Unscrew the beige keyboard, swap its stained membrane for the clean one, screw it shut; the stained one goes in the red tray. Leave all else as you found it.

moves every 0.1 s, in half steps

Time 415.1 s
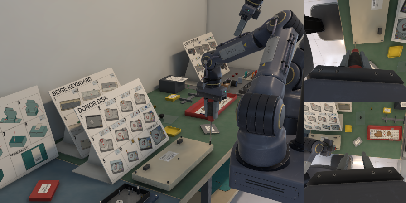C520 R586577650464592516540500591039e660527584 L556651612500600500426500568029e606556564

L500506496502550501500e490492498
L500506496502600501500
L499504497500622500500
L499504497500624500500e456468495
L499504497500626500500
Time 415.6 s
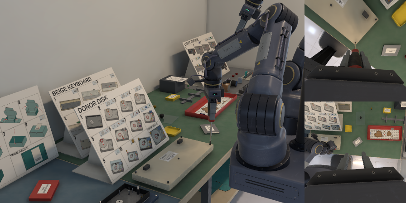C520 R586576650464592516540500591039e660527584 L556651611500600500507500600029e599550562

L499504497500626500500e452472493
L499504497500626500500
L499504497501624498500
L499504497501626498500e446480492
L498504499500626500500
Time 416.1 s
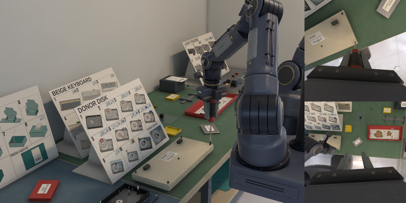C520 R586577650464592516540500591039e660527584 L555651611500600500593500537029e586543559

L499504497500626500500
L499504497500626500500
L499504497501628498500e443488491
L499504497501620498500
L501500498500480500500
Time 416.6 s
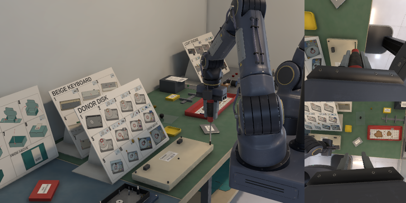C520 R586577650464592516540500591039e660527584 L555651612500600500582500443029e573539557

hold
hold
hold
hold
L499500497501504498500
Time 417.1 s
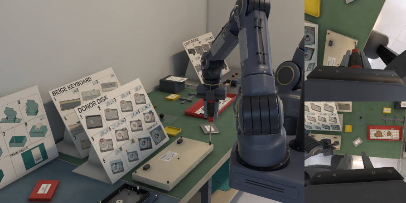C520 R586577650464592516540500591039e660527584 L555651612500600500595500468029e576540557

L499498497500510500500
L499488497
L499476497500496500500
L493470501500454500500
L483472508500410500500
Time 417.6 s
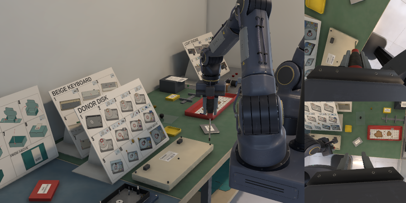C520 R586577650464592516540500591039e660527584 L554647612500600500599500487029e577539556

L475482515500388500500e536516517
L466492520500384500500e534526527
L459498525500382500500e523534535
L454500527502384501500e512538536
L449500529502382501500e506542538
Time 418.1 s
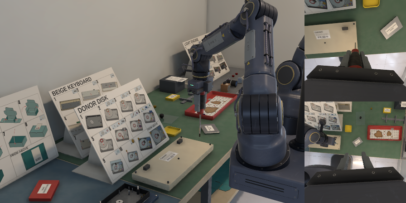C520 R586577650464592516540500591039e660527584 L544645619500600500559500581029e583546563

L449498529500384500500e501546540
L451498530500384500500e497548540
L453500529500384500500e494548537
L457500526502386501500e491544533
L463498522502386501500e492540527
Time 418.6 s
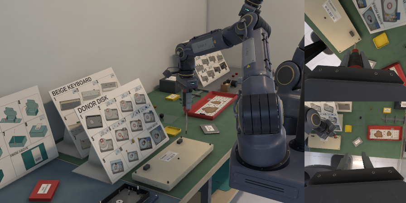C520 R586577651464592516540500591039e660527584 L531645627500600500457500590029e582558573

L470496517500384500500e496538522
L480496510500392500500e500534520
L489500504500430500500
L498504499
hold
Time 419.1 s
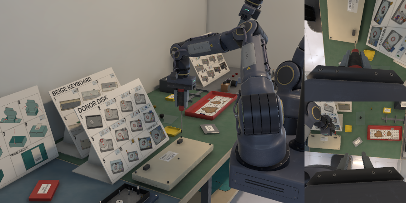C520 R586577650464592516540500591039e660527584 L528646630501600500412501548029e581565577

hold
hold
L500508500502500501500
L500520500
L501520498
L501512498
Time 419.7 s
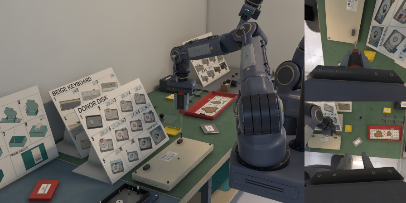C520 R586577651464592516540500591039e660527584 L528649630500600500413500548029e581567578

L501508498
L501506498500508500500
L501502498500550500500
L502502496502594501500
L502502496502616501500e483478490
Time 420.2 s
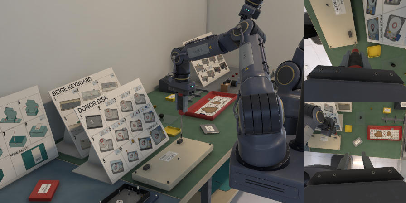C520 R586577650464592516540500591039e660527584 L528650630500600500442499581029e579565577

L502502496502624501500
L499502497500626500500
L499502497500622500500e472480489
L499502497500624500500
L499502497500626500500
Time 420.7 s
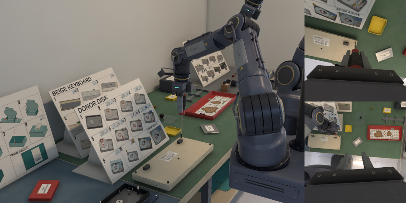C520 R586577650464592516540500591039e660527584 L528650630500600500549500587029e573559574

L499504497500622500500e470484488
L499504497500624500500
L499504497500622500500
L499504497500624500500e465486486
L499504497502622501500
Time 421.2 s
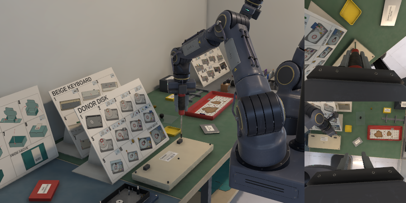C520 R586577650464592516540500591039e660527584 L527650630500600500600500493029e564555571

L499504497502622501500
L499504497500622500500e464494487
L498504499500624500500
L499504497500622500500
L499504497502626501500e462498487
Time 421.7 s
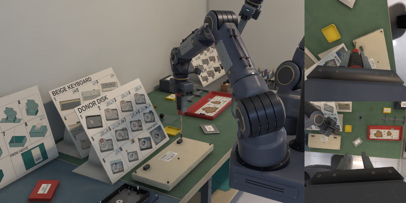C520 R586577651464592516540500591039e660527584 L527650630500600500538500407029e554553567

L499504497502626501500
L501504498502622501500
L501504498500622500500
L501504498500614500500e468504492
L499502497502574501500
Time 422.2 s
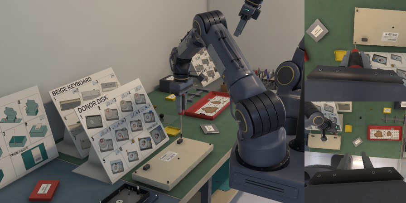C520 R586577650464592516540500591039e660527584 L527651630500600500437500422029e545553564

hold
hold
hold
L501496498500500500500
L501490498500492500500
L501490498502450501500
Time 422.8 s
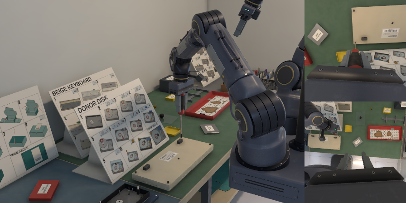C520 R586577651464592516540500591039e660527584 L527650630500600500435500424029e544553563

L499492497502406501500
L499496497500384500500
L499498497501378498500e539500516
L502498496501376498500
L502498496500378500500
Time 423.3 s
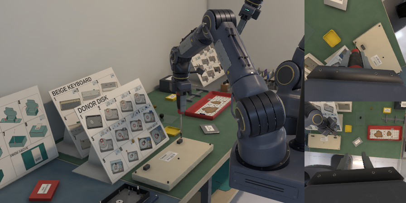C520 R586577651464592516540500591039e660527584 L527649630500600501540501408029e553552566

L500498496500378500500
L500498496501378498500e540508514
L502498496501378498500
L502498496500376500500
L502498496500380500500
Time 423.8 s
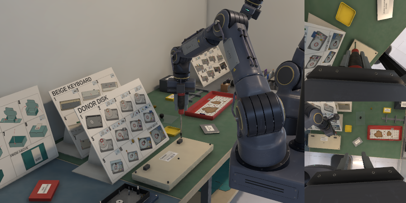C520 R586577650464592516540500591039e660527584 L527649630499600501600501495029e563554569

L502498496501378498500
L502500496501376498500e536518517
L502500496501378498500
L504498497500380500500
L501498498500380500500
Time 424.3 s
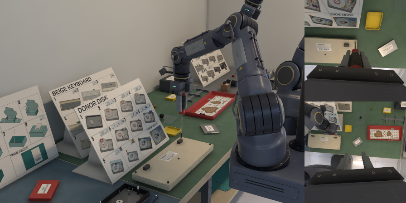C520 R586577650464592516540500591039e660527584 L528649630499600501548500588029e572557573

L501498498501376498500e530524516
L501498498501376498500
L501498498500378500500
L501498498500380500500e525524512
L501498498501380498500
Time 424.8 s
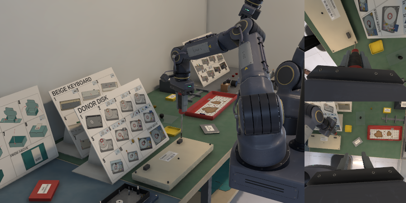C520 R586577650464592516540500591039e660527584 L528649630500600500441500581029e579563576

L500500500501386498500
L501504498500428500500
L501508498502482501500
L500506496502546501500e500500500
L501504498500596500500
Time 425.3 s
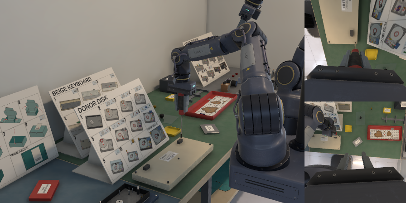C520 R586577650464592516540500591039e660527584 L528651630500600501426499567029e581566578

L501502498500620500500
L499502497500624500500
L500502496502622501500e475476488
L500502496500624500500
L499502497500622500500
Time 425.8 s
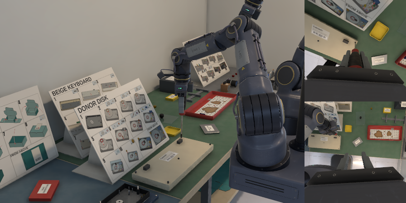C520 R586577650464592516540500591039e660527584 L528651630499600500530500596029e575560575

L499502497500624500500e468480487
L499502497500620500500
L499502497500622500500
L499502497500624500500e464484487
L497502496501624498500
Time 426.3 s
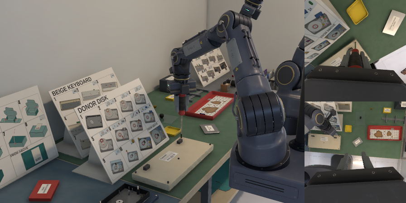C520 R586577650464592516540500591039e660527584 L527651630499600500599500516029e566556572

L499502497500626500500e464490487
L499502497502624501500
L499502497502622501500
L498502499500624500500e462494487
L498502499500622500500
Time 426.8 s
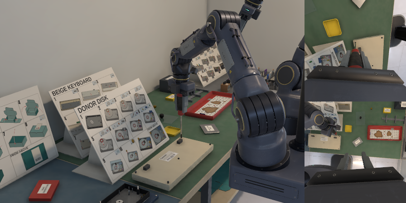C520 R586577650464592516540500591039e660527584 L527651630500600500567500426029e556553568

L501502498500626500500
L501502498502624501500e462498487
L501502498502624501500
L501502498500622500500
L499502497500616500500e466504488
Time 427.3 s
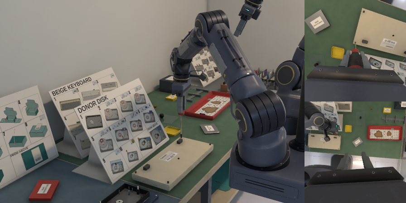C520 R586577650464592516540500591039e660527584 L527651630499600500452499412029e547553565

L499502497501574498500
hold
hold
L501502498502500501500
hold
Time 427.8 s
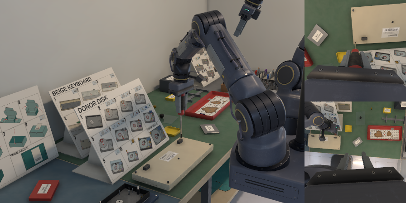C520 R586577650464592516540500591039e660527584 L527651630500600500434500425029e544553564

hold
L499496497
L499490497502492501500
L499490497500450500500
L501492498500406500500
L502496496501382498500e538496513
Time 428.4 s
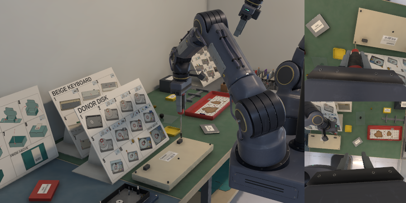C520 R586577650464592516540500591039e660527584 L527650630500600500463500407029e546552564

L500498496500378500500
L500498496500380500500
L499498497500378500500
L500498496500376500500
L502498496500378500500e542508515
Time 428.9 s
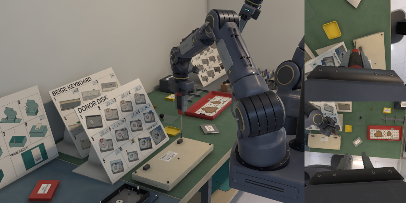C520 R586577650464592516540500591039e660527584 L527650630500600500568500426029e556552567

L502498496500378500500
L502498496501380498500
L502498496501376498500e537512515
L502498496500378500500
L502500496500378500500
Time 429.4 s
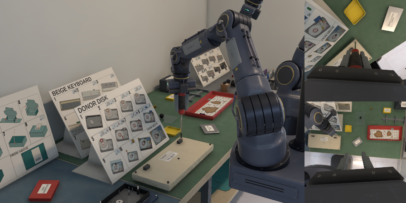C520 R586577650464592516540500591039e660527584 L527649630500600500596500530029e567555571

L501498498500380500500
L501498498501378498500e533520513
L501498498501380498500
L502500496500378500500
L501498498500380500500
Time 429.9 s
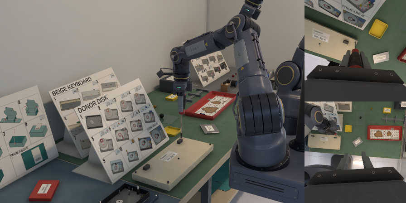C520 R586577650464592516540500591039e660527584 L527650630500600500515500599029e575560575

L503498499500378500500e529524514
L501498498500378500500
L501498498502380501500
L500500500503386499500e522524510
L501504498501426498500
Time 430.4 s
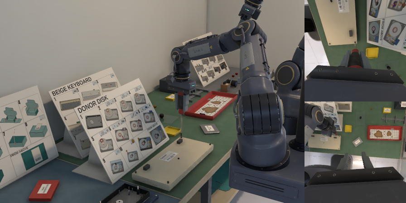C520 R586577650464592516540500591039e660527584 L528650630500600501419499559029e581566578

L499508497500480500500
L500506496500546500500
L501504498502594501500
L501502498502618501500e480480491
L502502496500622500500
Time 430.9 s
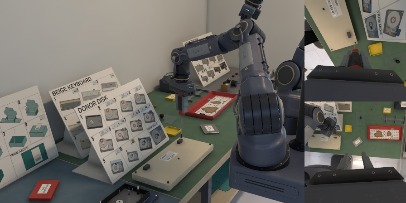C520 R586577650464592516540500591039e660527584 L528651630500600500452499588029e579564577

L500502496500624500500
L500502496500622500500e472478489
L499502497500624500500
L499502497500622500500
L499502497500622500500e468482487
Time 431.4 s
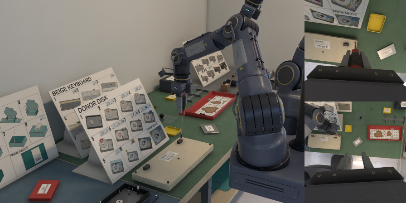C520 R586577650464592516540500591039e660527584 L528651630500600500549500587029e571558574

L499502497500624500500
L499502497500624500500
L499502497500622500500e467486487
L499502497502624501500
L499502497502624501500
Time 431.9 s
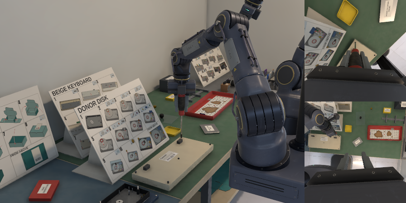C520 R586577650464592516540500591039e660527584 L527651630499600500598501482029e562554570

L498502499500622500500e462494487
L498502499500624500500
L499502497500622500500
L499502497502624501500e462496487
L501502498502624501500
